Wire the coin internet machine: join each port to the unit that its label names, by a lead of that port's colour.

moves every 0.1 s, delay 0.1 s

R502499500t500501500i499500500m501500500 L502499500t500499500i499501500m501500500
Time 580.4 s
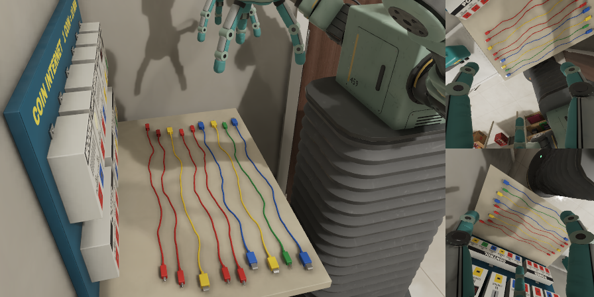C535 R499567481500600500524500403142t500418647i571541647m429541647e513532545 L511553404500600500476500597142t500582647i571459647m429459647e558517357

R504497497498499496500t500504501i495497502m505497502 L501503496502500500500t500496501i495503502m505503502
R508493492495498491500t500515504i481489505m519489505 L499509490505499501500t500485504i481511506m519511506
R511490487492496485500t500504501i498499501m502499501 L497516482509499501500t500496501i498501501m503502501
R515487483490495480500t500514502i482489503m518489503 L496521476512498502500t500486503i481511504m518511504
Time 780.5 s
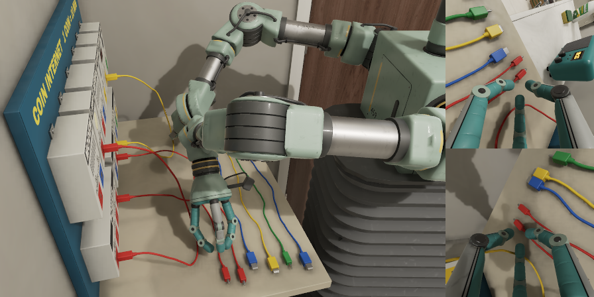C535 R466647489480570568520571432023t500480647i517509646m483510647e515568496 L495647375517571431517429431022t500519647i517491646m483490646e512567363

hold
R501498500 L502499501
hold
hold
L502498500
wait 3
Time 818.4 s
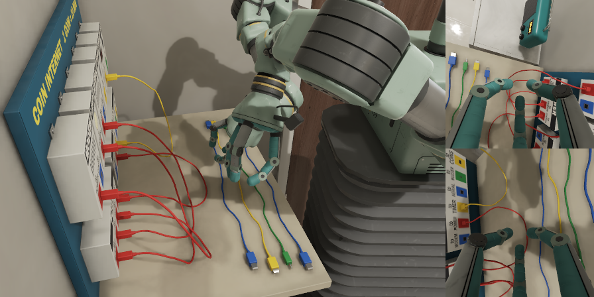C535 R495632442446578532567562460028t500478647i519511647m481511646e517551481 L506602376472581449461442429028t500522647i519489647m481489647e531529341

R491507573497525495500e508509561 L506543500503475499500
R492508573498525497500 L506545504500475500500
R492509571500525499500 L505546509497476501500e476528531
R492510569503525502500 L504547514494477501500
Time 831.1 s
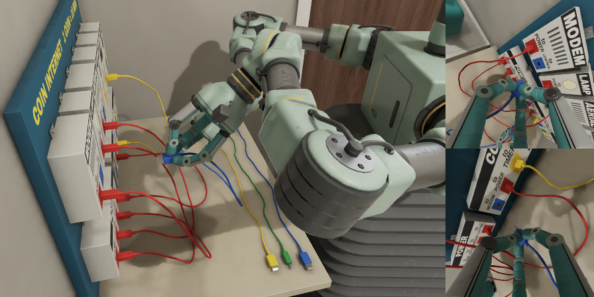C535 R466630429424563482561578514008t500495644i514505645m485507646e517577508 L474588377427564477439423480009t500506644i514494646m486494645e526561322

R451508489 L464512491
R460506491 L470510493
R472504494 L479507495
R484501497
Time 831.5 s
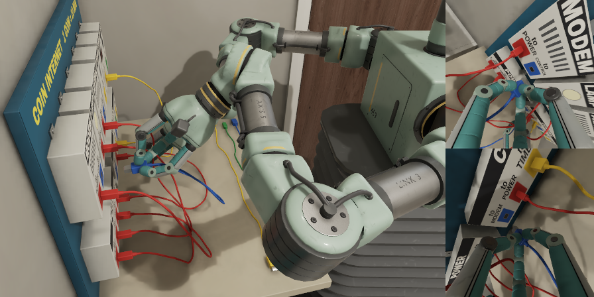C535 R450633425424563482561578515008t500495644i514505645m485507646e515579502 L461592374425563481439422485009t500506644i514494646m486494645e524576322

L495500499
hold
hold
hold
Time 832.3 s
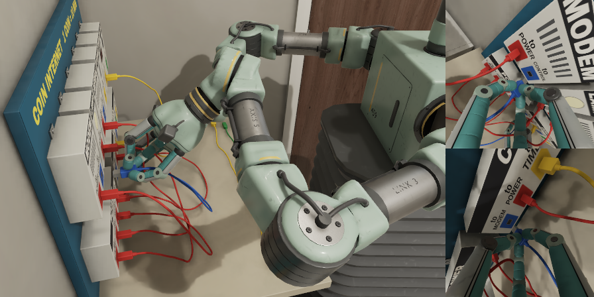C535 R445633424424562482561578515008t500495644i514505645m485507646e515580499 L458593373424563481439422485009t500506644i514494646m486494645e524579322

hold
L502498502
hold
hold
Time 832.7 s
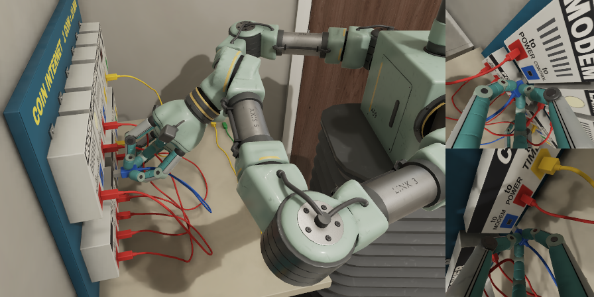C535 R446633424424562482561578515008t500495644i514505645m485507646e515580499 L458593373424563481439422485009t500506644i514494646m486494645e524579322

hold
hold
hold
hold
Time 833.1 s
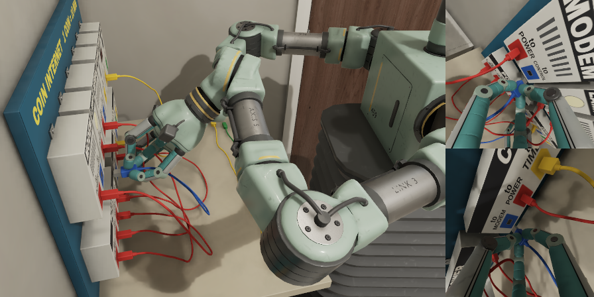C535 R445633424424562482561578515008t500495644i514505645m485507646e515580499 L458593374424563481439422485009t500506644i514494646m486494645e524579322

hold
hold
hold
R497498500499501501500 L498498499499500501500
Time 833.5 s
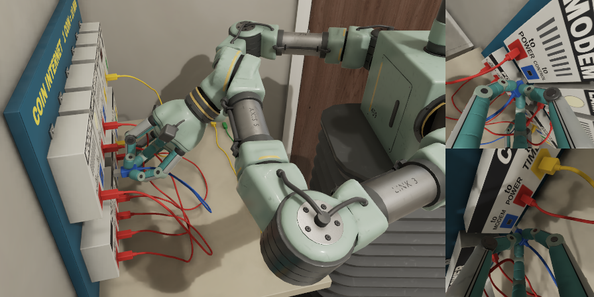C535 R445633424424562482561578515008t500495644i514505645m485507646e515580499 L458593374424562481439422485009t500506644i514494646m486494645e524579322

R494498499499502502500 L494498498499500502500
R491498499 L491498497
R490498498 L490498498499500502500
R491499498 L491498498
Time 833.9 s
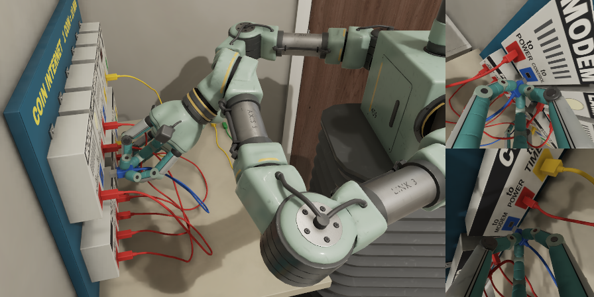C535 R443633424423561482560579514008t500495644i514505645m485507646e514581499 L456593373423561481440421486009t500506644i514494646m486494645e524580322

R492499498 L492498499
R494499499 L494498499
R494498499 L494498499
R494498500 L495499499
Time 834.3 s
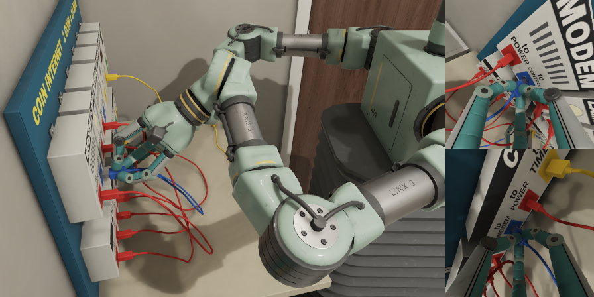C535 R441633423423561483560579513008t500495644i514505645m485507646e514581497 L453593372423561480441420486009t500506644i514494646m486494645e523581323

R494498500 L495499498
hold
Rt500508496 Li479504489
hold
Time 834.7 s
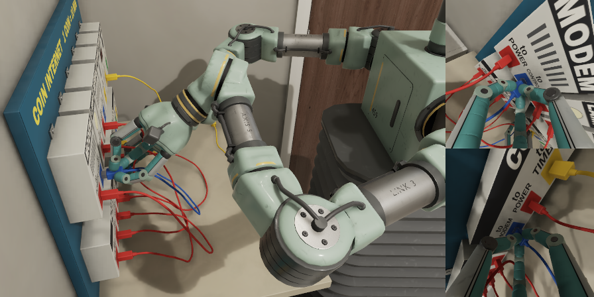C535 R439633423423561482560579514008t500496644i514505645m486507646e514581496 L452593372423561480441420486009t500506644i514493646m486493645e523582323

hold
R499499501m516491491
L500499500
hold
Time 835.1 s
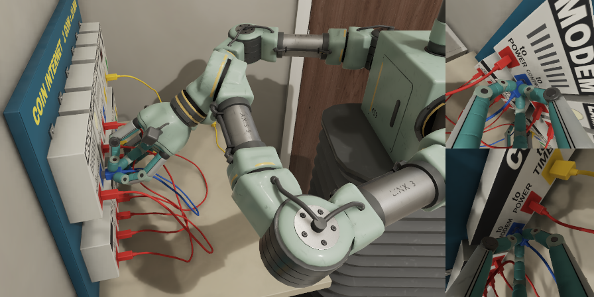C535 R439633423423561482560579513007t500496644i514505646m486508646e514581496 L451593372423561480441420486009t500506644i514493646m486493645e523582323

hold
R498499501 L499499500
R496499500 L497499499
R494499500 L495500498
R493499499 L493500498
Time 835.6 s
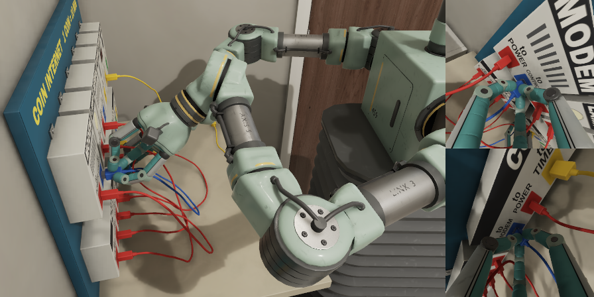C535 R439633423423561482560579513007t500496644i514505646m486508646e514581496 L451593372423561480441420486009t500506644i514493646m486493645e523582323

R492499500 L492501497
R491499500 L492501497
hold
R492500500500501501500
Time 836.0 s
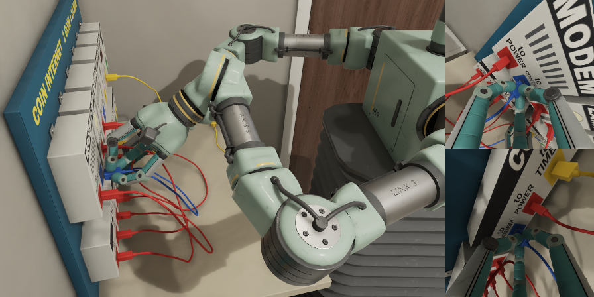C535 R438633423423561482560579514007t500497643i514506646m486508646e514581495 L450593371423561481441421486009t500506644i514492645m486492645e523583324

L494501497i480506489
hold
hold
hold
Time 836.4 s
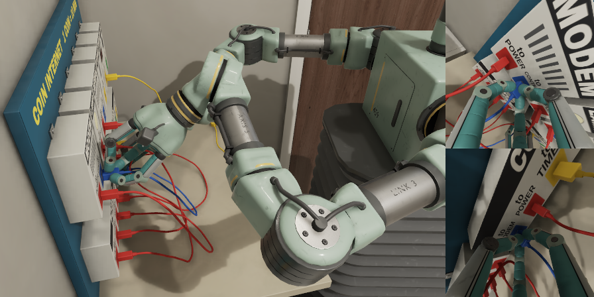C535 R437633423423561483560579513006t500498643i514506646m486508646e514582494 L450593371423561481441421486009t500506644i514492645m486492645e523583324

hold
R494500500 L495500497
R493500500 L494500497
L493500497
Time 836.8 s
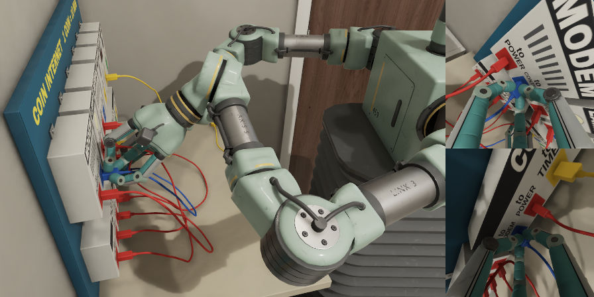C535 R437633423423561483560579513006t500498643i514506646m486508646e513582494 L449593371423561481441421486009t500506644i514492645m486492645e523583324

L494501497
R497499501 L497500498m520505490
R500499501 L500499500i485505493m515505493
R501499501t500498499i489496494m511494494 L501499500i494502498m505501498
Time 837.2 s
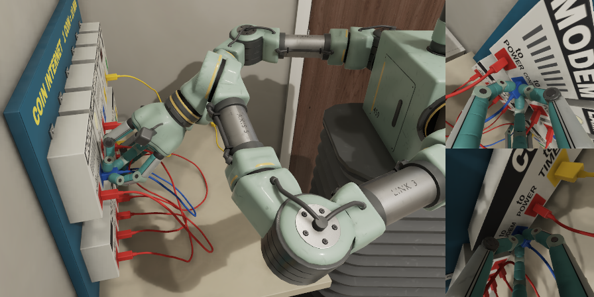C535 R437633423423561483560579513006t500499643i514506646m486508646e513582493 L449593371423561481441421486009t500506644i514492645m486492645e523583324

Rt500487503i498501499m502499499 L501499500t500501500i500499500m499500500
Rt500480504i505505501m496503501 Lt500502500i501499500m498499500
Rt500482504i505506501m495504501 Lt500504500i502498500m498498500
Ri505506501m495504500 Lt500505500i503498500m497497500
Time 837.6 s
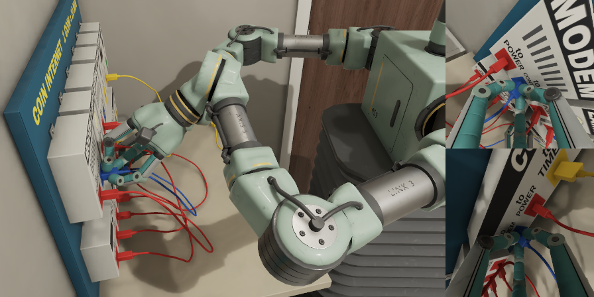C535 R437633423423561483559579513016t500487645i515507646m484508646e513581494 L449593371423561480441421486012t500507644i516491646m484492645e523583324

Rt500490502i503503500m497503500 Lt500514502i506496501m494496501
Rt500489503i501501500m499501500 Lt500512502i505497501
Rt500489503 Lt500510502i501499501m498499501
Rt500489504 Lt500509503m501501501
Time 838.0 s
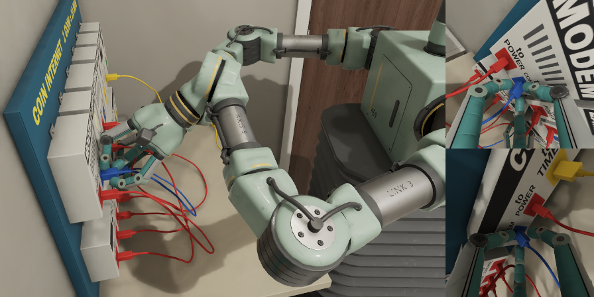C535 R437633423423561483559579513027t500483644i520512646m480512646e513582494 L449593371423561480441420486026t500516644i521488646m479488646e523583324

Rt500489504 L500498500t500509503i498501500
Rt500488504 L500498500t500509503
R500497501t500488505 L501498500t500510504
R502496501t500487505 L502496500t500511504
R503493502t500487505 L504494501t500511504
